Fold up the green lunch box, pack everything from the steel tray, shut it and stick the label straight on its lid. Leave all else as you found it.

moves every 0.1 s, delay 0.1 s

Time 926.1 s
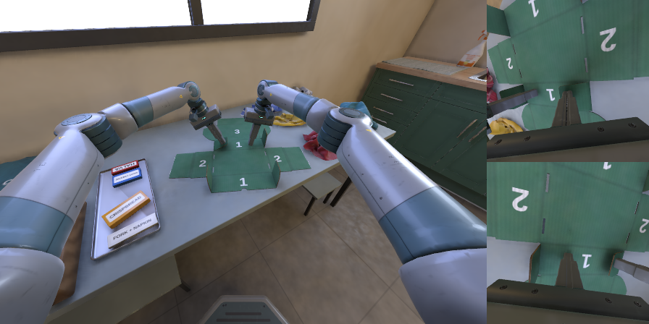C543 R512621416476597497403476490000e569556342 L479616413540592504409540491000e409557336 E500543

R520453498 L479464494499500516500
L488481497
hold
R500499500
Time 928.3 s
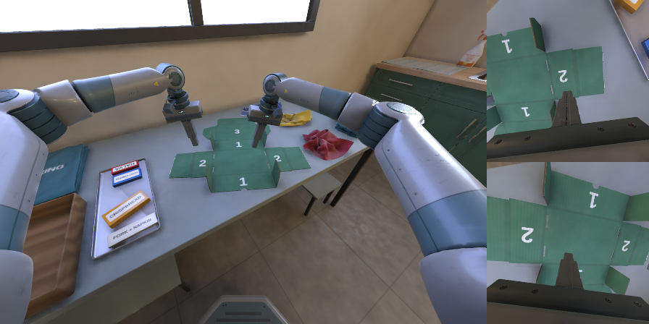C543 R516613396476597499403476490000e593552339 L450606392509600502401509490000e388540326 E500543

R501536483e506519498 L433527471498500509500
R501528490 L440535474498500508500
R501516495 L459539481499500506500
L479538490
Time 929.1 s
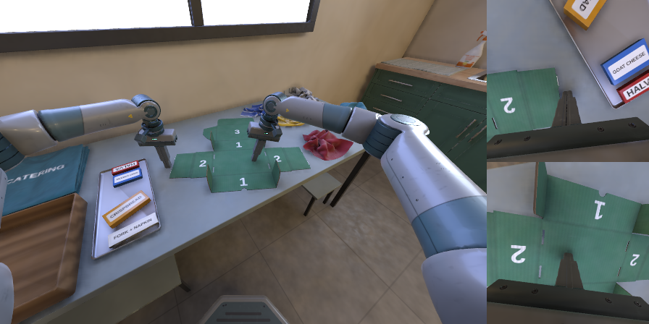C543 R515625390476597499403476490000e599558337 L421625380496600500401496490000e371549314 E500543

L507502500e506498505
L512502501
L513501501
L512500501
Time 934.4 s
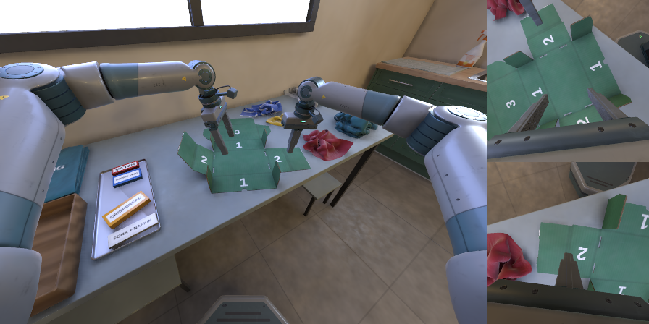C543 R558615393493600500401493490000e617549329 L490603386524597503489505401100e404530333 E500543

R566517505501500490500 L514566498e516533511
R543527503 L506554499
R520531501500500495500 L502539499
R505524500 L500522499
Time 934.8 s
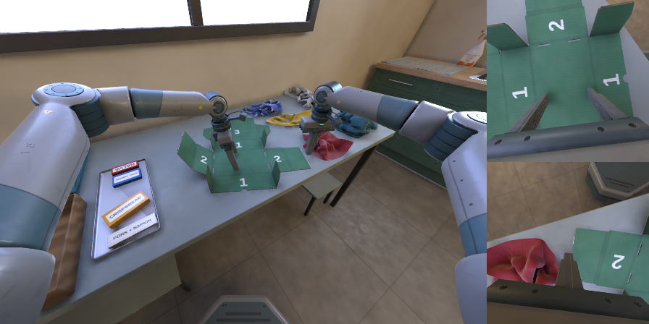C543 R579621395503600500401503490000e624550324 L495624386523597502510500401100e410540337 E500543

L499515499500500500500
R499505501
hold
hold
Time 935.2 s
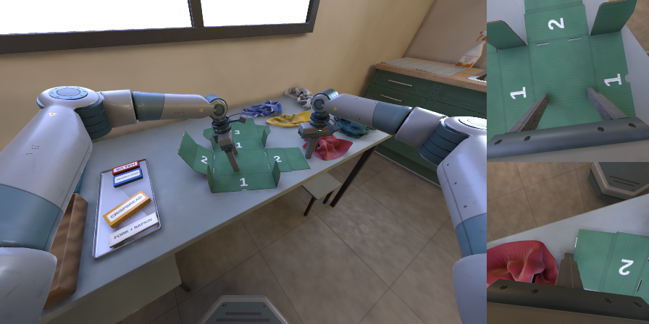C543 R579626396504600500401504490000e624553325 L496624387524597502510500401100e411542338 E500543

R495502500
R491502499
R490501499
R491499499
R494494499500499502500
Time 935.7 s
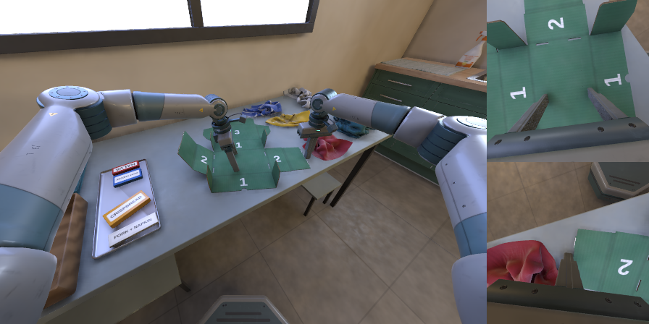C543 R578626396505600501401505490000e623553326 L495624387524597502510500401100e411542338 E500543

R494488499500499505500
R492480499499500511500
R489475499498500517500
R484472499498500522500
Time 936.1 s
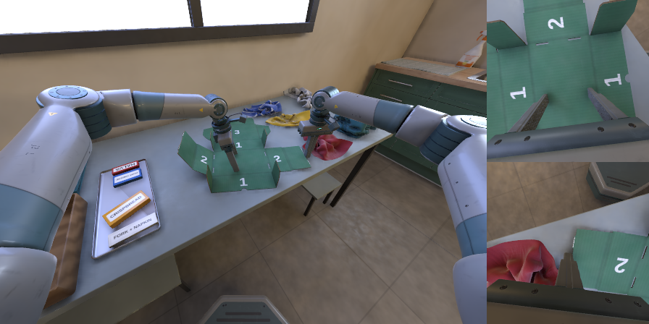C543 R577623395501600500401501490000e624552325 L495624387523597502510500401100e411542338 E500543

R480470498498499523500e511499492 Le501508501
R472466497498499521500
R465461497498500519500
R456457496498500516500
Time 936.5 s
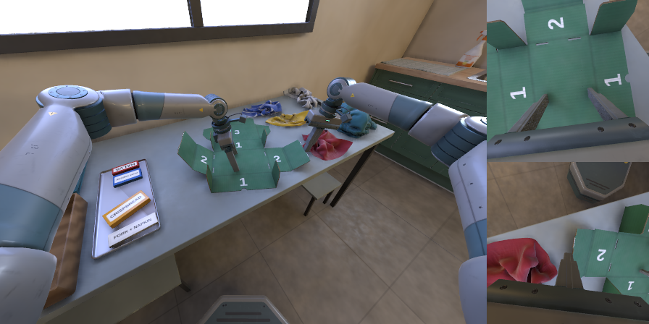C543 R573613395477597498403477490000e628552322 L495624387523597502510500401100e411541338 E500543

R451456495499500513500
R444458494499499509500
R439463494500499506500
R434472493
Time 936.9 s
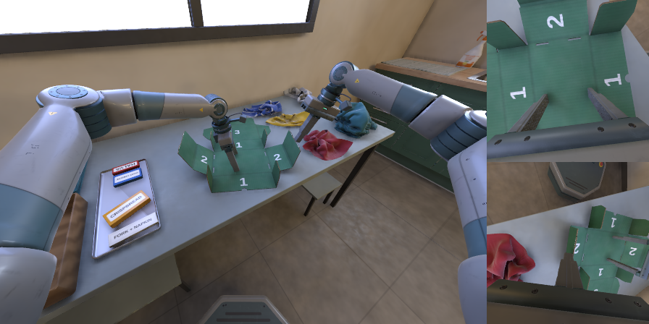C543 R560600394463593497407463491000e626549324 L496624387524597502510500401100e411541338 E500543

R432481493500500502500e468487519
R434492493500500500500e465491520
R439501494500500499500e465495519
R447508495500500498500e467499517
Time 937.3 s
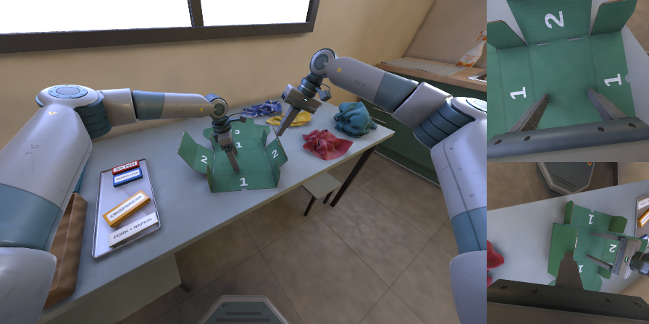C543 R536591391460592496409460490000e616544330 L496624387524597502510500401100e411541338 E500543

R455512495500500498500
R470510497
R483504498500500499500
R494487500500500499500
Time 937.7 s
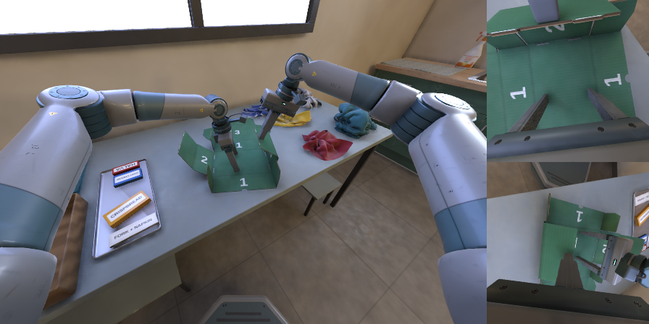C543 R520594390463593497408462490000e607545335 L496624387524597502510500401100e411542338 E500543

R499470500500500498500
R503457500500500497500
R505457500500500496500
R505469501500500496500
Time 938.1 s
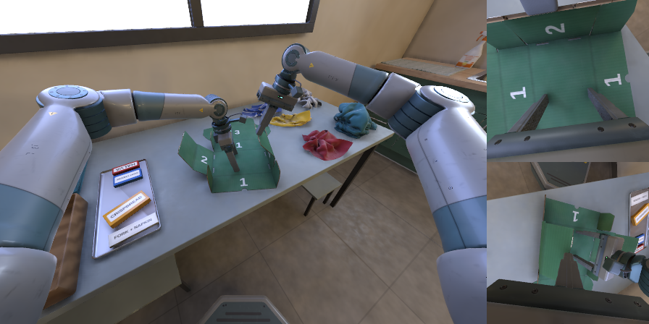C543 R519587389464593497407464490000e604540335 L496624387524597502510500401100e411542338 E500543

hold
hold
hold
hold
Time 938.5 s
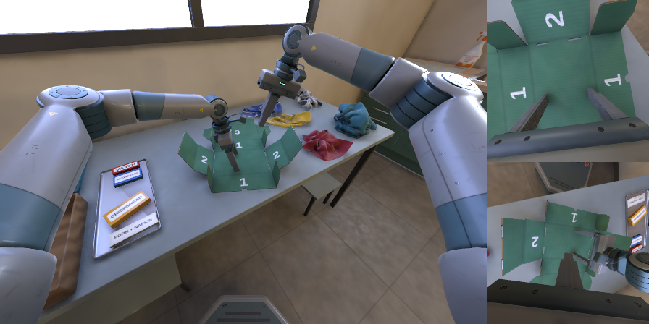C543 R520579390468595497406468490000e602535335 L496624387524597502510500401100e411542338 E500543

hold
hold
R500501502
hold
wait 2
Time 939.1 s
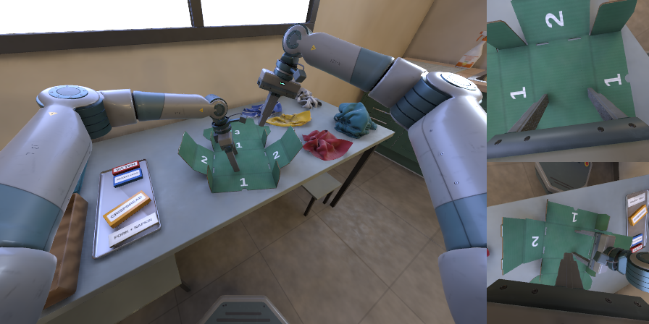C543 R520579390468595497406468490000e602535335 L496624387524597502510500401100e411542338 E500543

R509505485506501496511
R518511470513502491500
R527514456518503488519
R531516449520503486500
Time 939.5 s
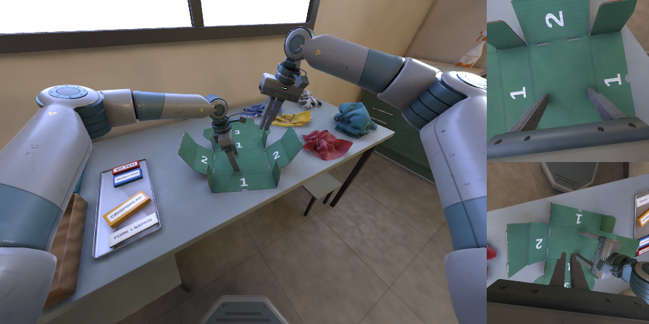C543 R524581384474596506404474489021e607534333 L496624386524597502510500401100e411541338 E500543

R532519446521503485509e540486474
R531524445522503485500
R526534449520503487500
R516548460515502492500
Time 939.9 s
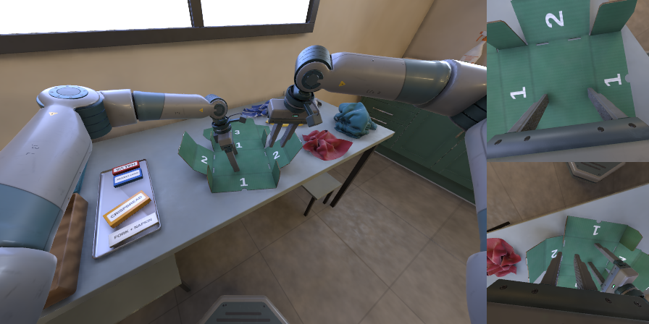C543 R534588366491594532401494489030e621530324 L496624387524597502510500401100e411542338 E500543

R506557473509501496500
R500559485504500499500
R499548493
R499530497
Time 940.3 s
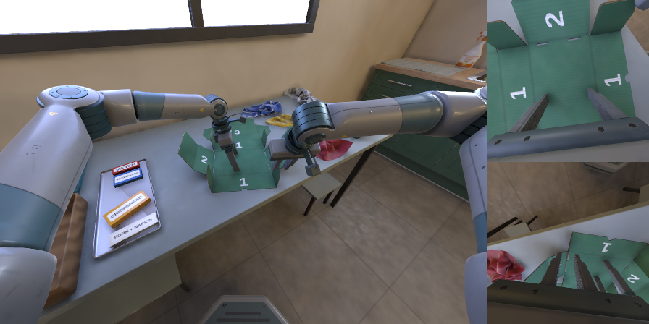C543 R537606357496590543400500490030e624537324 L496624387524597502510500401100e411542338 E500543

hold
hold
hold
R500500501499500500497
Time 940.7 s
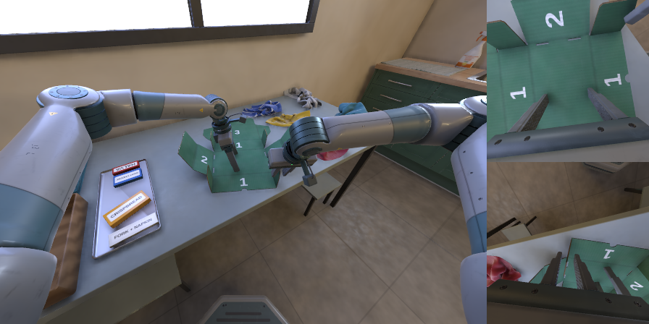C543 R537611357496590543401500490030e624542325 L496624387524597502510500401100e411542338 E500543

hold
R500500501500500500497
R500500500
R500500500500500500497
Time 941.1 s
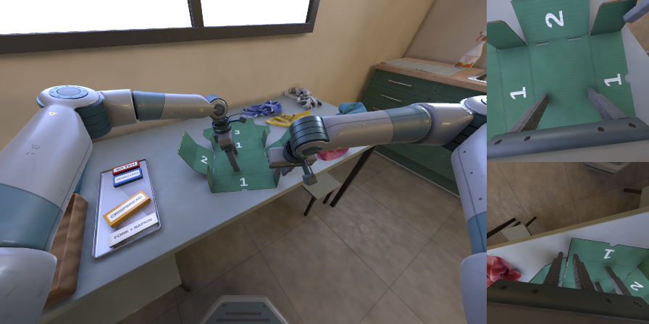C543 R537611357496591542401500490025e624542325 L496624387524597502510500401100e411542338 E500543

R500500500
R500500500500500500497
hold
R500500500500500500497
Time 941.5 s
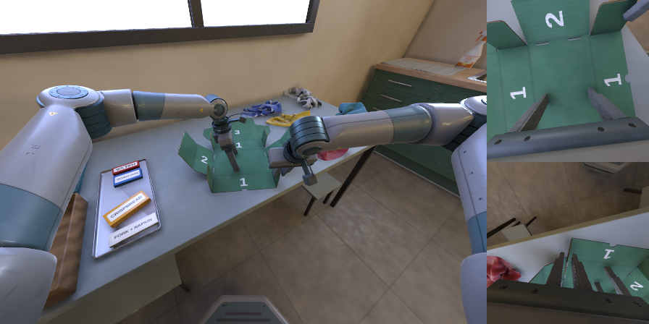C543 R537611357496591542401500490019e624542325 L496624387524597502510500401100e411542338 E500543

hold
R500500501500500500497
hold
R499500501500500500497
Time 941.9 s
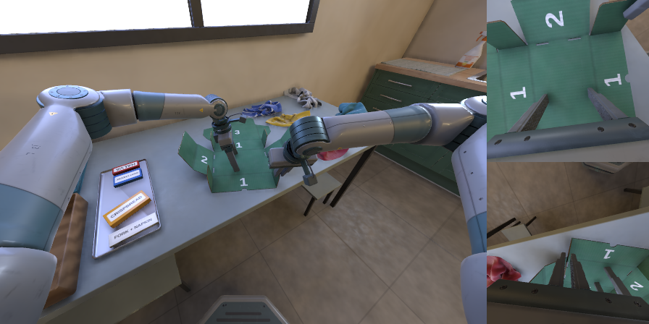C543 R537611357496590542401500490013e624542325 L496624387524597502510500401100e411542338 E500543

hold
R499500500500500500497
hold
R500500500500500500497
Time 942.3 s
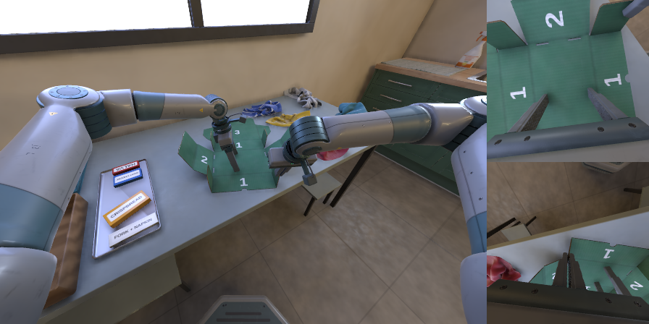C543 R537611357496590542401500490004e624542325 L496624387524597502510500401100e411542338 E500543

hold
R502500501499500499500
R502496506495500498500
R501490513490500497500
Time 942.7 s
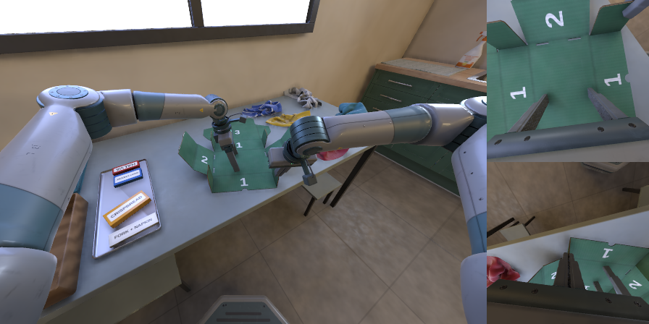C543 R536611357495591542401499490002e624542325 L496624387524597502510500401100e411542338 E500543

R500486523485500497507e487483506
R498484531482500497500
R496486538480500497500
R495491542479500497507
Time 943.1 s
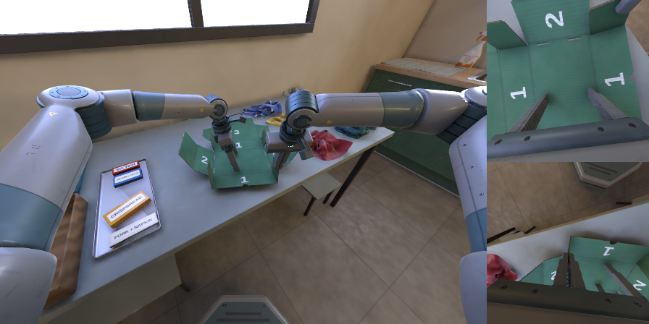C543 R536607364497597523401500489003e621538327 L496624387524597503511500401100e411542338 E500543

R494497543479501497500
R494504540480500498500
R495509535484500498500
R496511528489501499500
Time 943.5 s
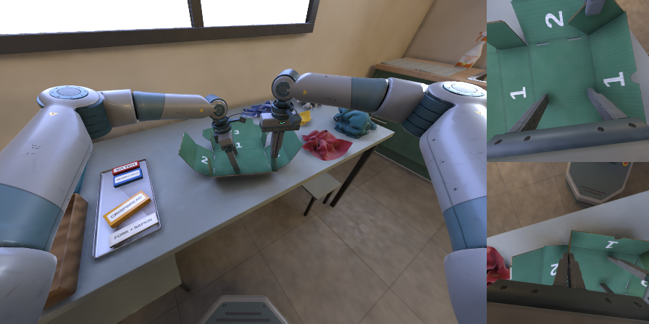C543 R534606377500600497401500489003e608538333 L496624387524597503512500401100e411542338 E500543

R497510519494501499500
hold
hold
hold
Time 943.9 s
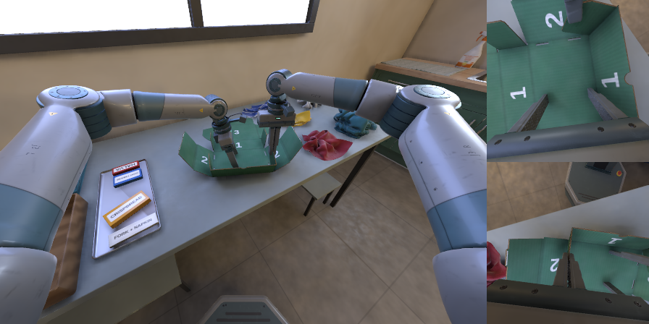C543 R533608382501599489401500490003e599541337 L496624387524597503512500401100e411542338 E500543

hold
R499502501501500500529
hold
hold
hold
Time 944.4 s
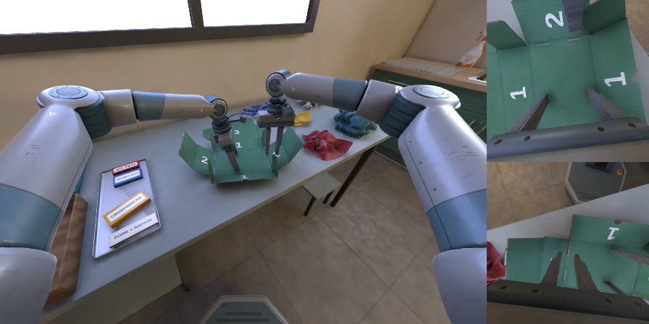C543 R533609383501599490401500490032e599541337 L496624387524597503511500401100e411542338 E500543

R500492510505500501500
R499477529516500502500
R498470550523500502500
R496477564521500502500
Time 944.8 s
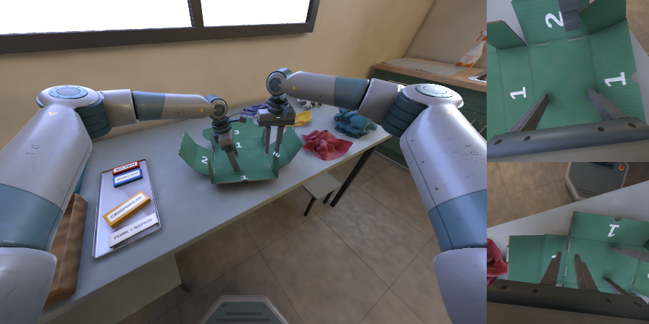C543 R533607386500600496401500490032e600540336 L496624387524597503511500401100e411542338 E500543

R494490572515500501500
R493501575511500501500
R492509574509500501500
R493518569508500501500
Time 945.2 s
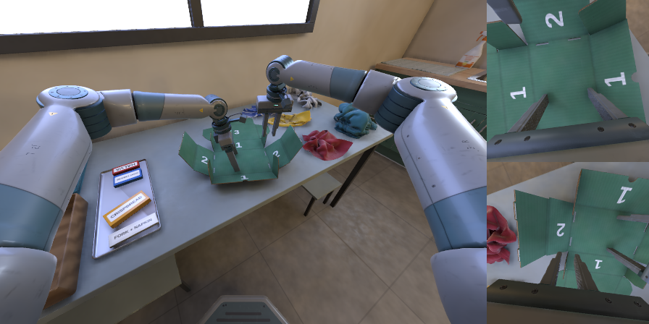C543 R531601409498599516401500490032e593538338 L496624387524597503511500401100e411542338 E500543

R495529556507500500500
R497540535
R499539516
R500527505
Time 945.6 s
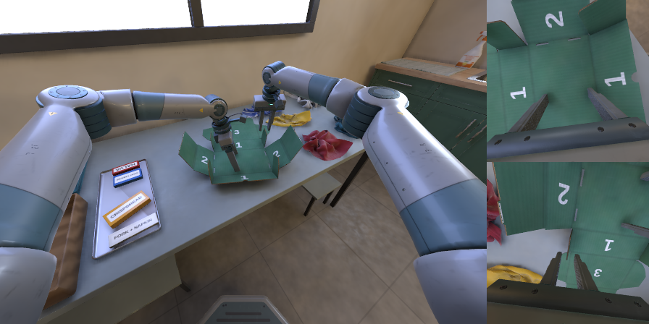C543 R530609428498597523401500490032e579544342 L496624387524597503512500401100e411542338 E500543

hold
R500504500
hold
hold
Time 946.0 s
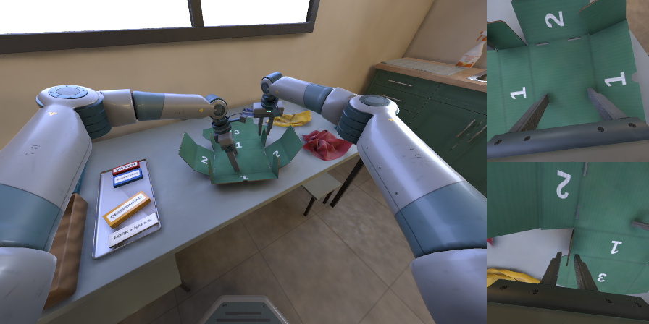C543 R530615430498597524401500490032e578548342 L496624387524597503511500401100e411542338 E500543

R500500500500500500497
hold
hold
R500500499500500500497
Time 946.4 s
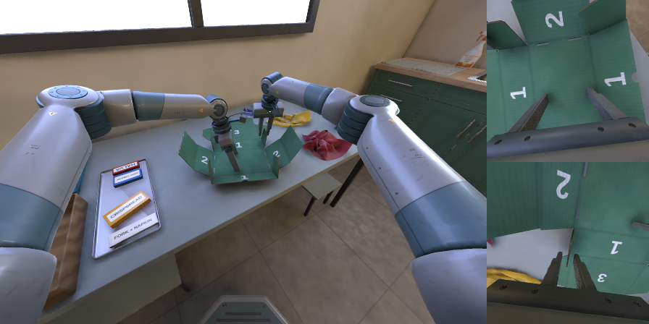C543 R530616430498597524401500490029e578548342 L496624387524597503511500401100e411542338 E500543

hold
R500500500500500500497
R500500500
R500500500500500500497
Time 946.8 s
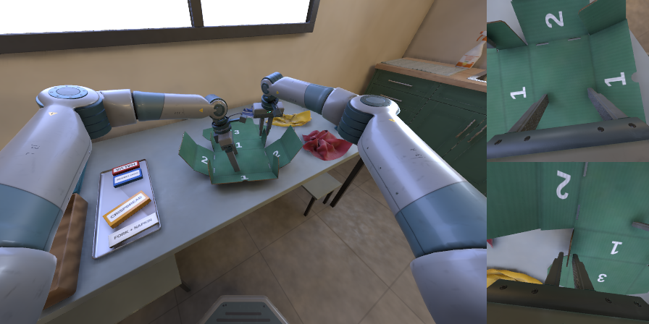C543 R530616429498597524401500490023e579548342 L496624387524597503511500401100e411542338 E500543

hold
R500500500500500500497
hold
R500500500500500500497
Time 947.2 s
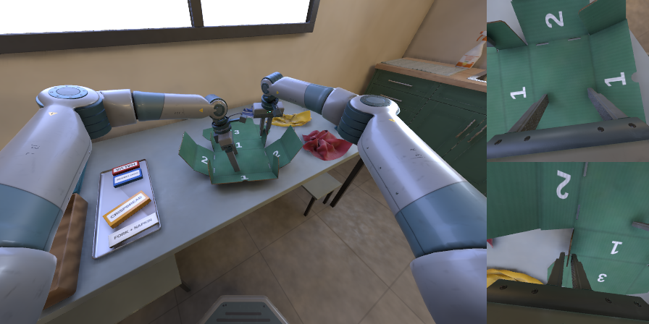C543 R530616429498597524401500490017e579548342 L496624387524597503511500401100e411542338 E500543

hold
R500500500500500500497
hold
R500500500500500500497
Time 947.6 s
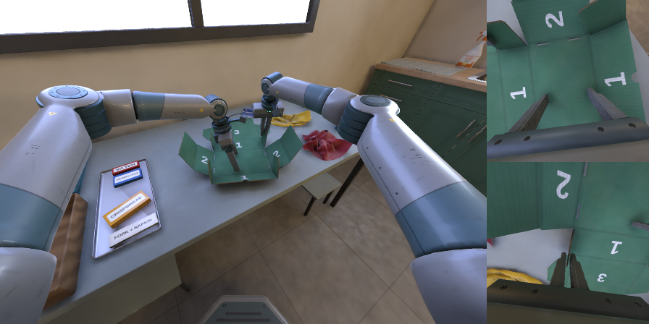C543 R530616430498597524401500490011e579548342 L496624387524597503511500401100e411542338 E500543

hold
R501501500500500500497
hold
hold
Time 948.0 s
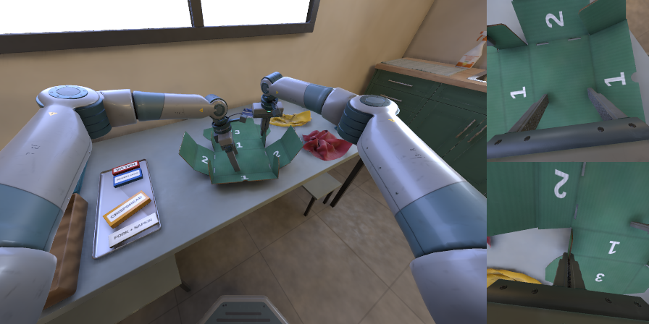C543 R529615429497597524401500489002e579548342 L496624387525597503511500401100e411542338 E500543

R503500500
R503494495501501499500
R504487489502501499507
R504480478503500499500e527484494
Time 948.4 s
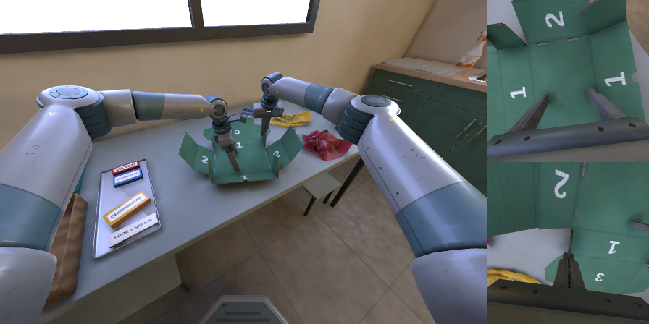C543 R529615429497597525401499489002e580548342 L496624387525597503511500401100e411542338 E500543

R504475470503500500500e533479491
R504477462505500500500e540479488
R503482457506500500500e542484486
R502491452507499500500
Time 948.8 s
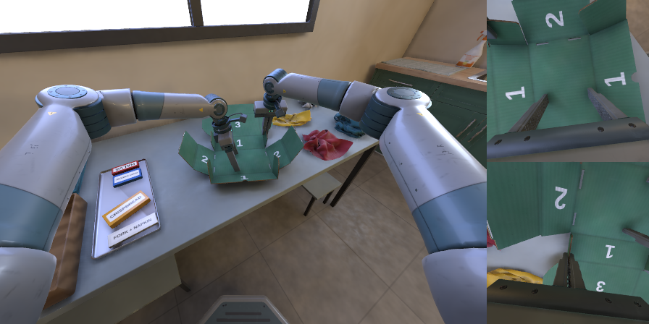C543 R530609421497595531400500490003e591542339 L496624386525597502510500400100e411541337 E500543

R502500451507499501500
R501510453506499501500
R500517456504499501500
R499522464
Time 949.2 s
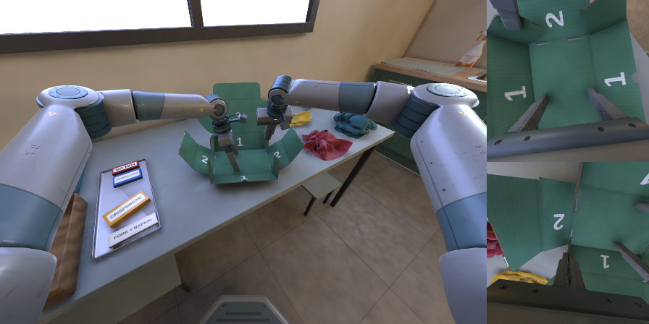C543 R531607407496591541400500491003e605540334 L496624386524597502510500400100e411542338 E500543

R499522472
R498517482498498500500
R498511490
hold
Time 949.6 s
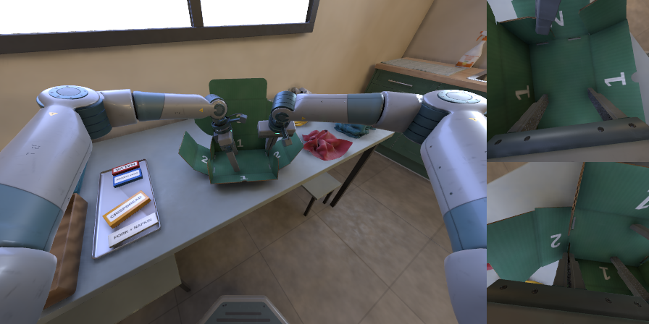C543 R532613397496590544400500491003e610542332 L496624387524597502510500400100e411542338 E500543

hold
hold
R498503498499499500492
L497513499
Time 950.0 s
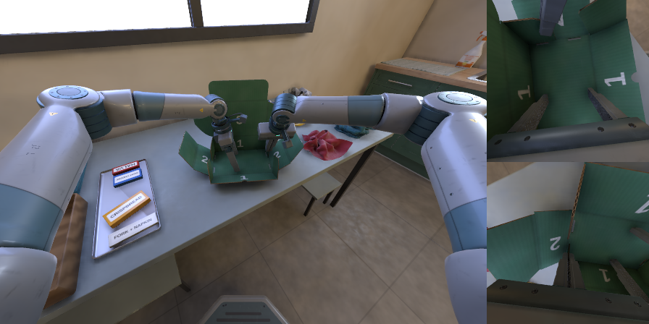C543 R532614396496590543400500491003e611543332 L496624387524597502510500400100e411542338 E500543

R497506498 L497508499
R497508498 L497500499
R497509498 L497486499
L497471498501499501497
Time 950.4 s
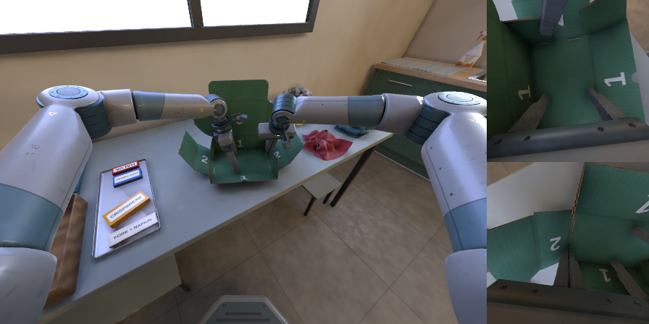C543 R532614396496590544400500491002e611543332 L496624386524597502510500400100e411542338 E500543

L495451492508499505500
R499507498497499500500 L491441484515498510497
L485442472519498514500
L480449463519497515497
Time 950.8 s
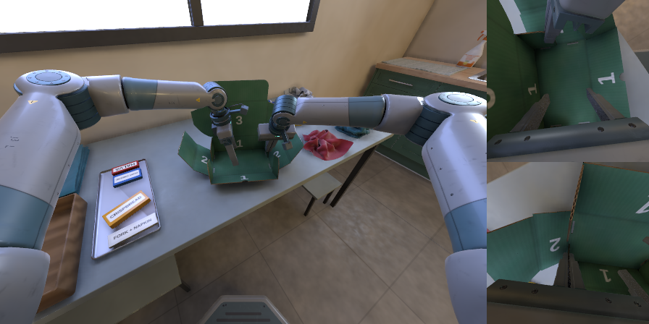C543 R532614396496589545400500491002e612543331 L494611384519598509511507401093e409531335 E500543

L476460453517498514500e493445477
L471471447515498513500e491453477
L464490449511498510500e483470479
L457508457507498507500e475489483
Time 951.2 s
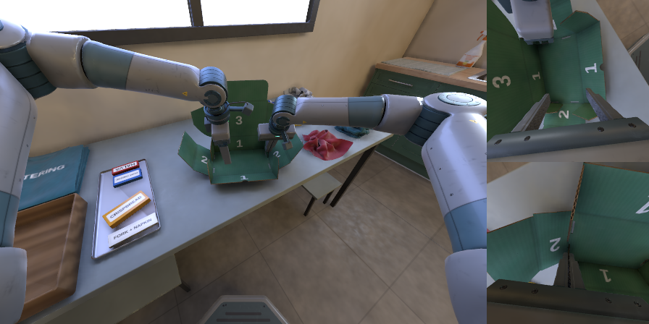C543 R532614396496589545400500491002e611543332 L488597372505596529511528405090e406511327 E500543

L460524470503499504500
L468531481
L481525490
L491514495
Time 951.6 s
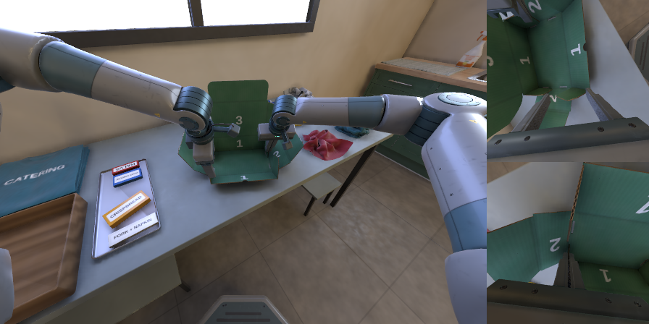C543 R532614396496589545400500491002e612543332 L474601358497593538510538408090e398510323 E500543

hold
hold
hold
hold
L500503505
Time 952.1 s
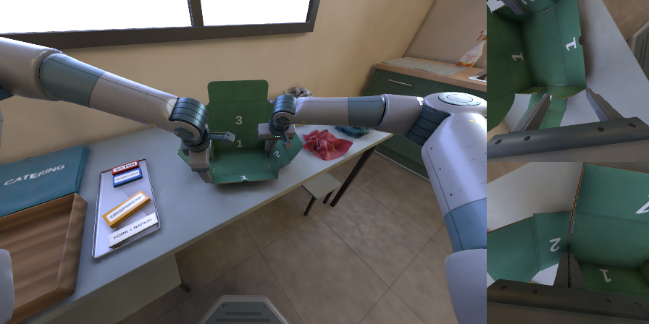C543 R532614396496589544400500491002e611543332 L472605357496593537510537408090e396512323 E500543

L499504511499500500500
L498498520495500500500
L498489527491500499500
L498484534487500498500
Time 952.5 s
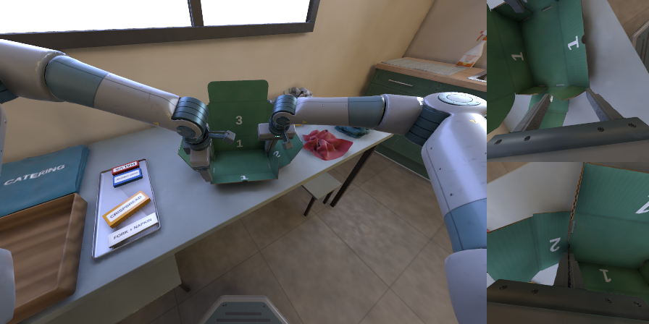C543 R532614396496589544400500491002e611543332 L472606360496593536510536407090e396514324 E500543

L498487539484500498500
L497495543484500498500e514513513
L497502543485500498500e519516516
L497509538487500499500
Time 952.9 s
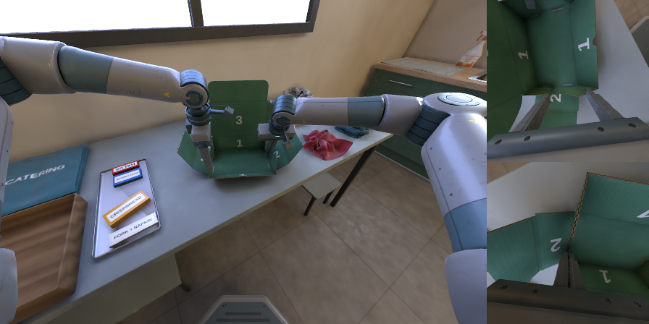C543 R532614396496590544400500491002e611543332 L471601372498598518510518402091e398516325 E500543

R499506498 L497515531490500499500
L497518522492500500500
L498520515495500500493
L498521511498500500500
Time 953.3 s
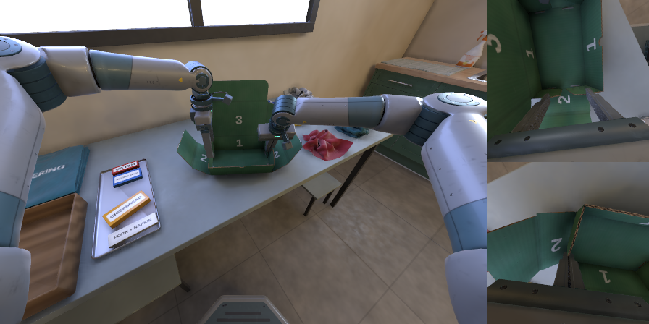C543 R532614396496590544400500490002e611543332 L470602383500600502510502401090e404521331 E500543

L498520508500500500492
L498519505
L498515501502500501492
hold
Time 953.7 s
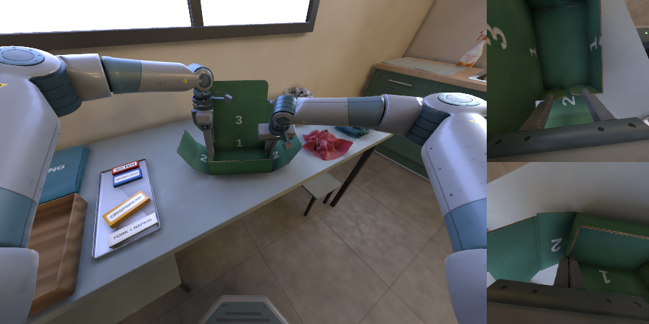C543 R532614396496590544400500490002e611543332 L470605388501600498510498401073e407525333 E500543

L498512498502500501492
L498512499502500501493
hold
hold
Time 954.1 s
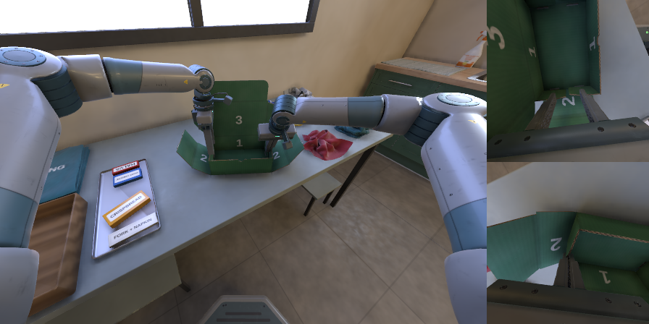C543 R532614396496590544400500490002e611543332 L470606387500600499510499401059e407525333 E500543

hold
hold
R499501498
R499498498498500500524
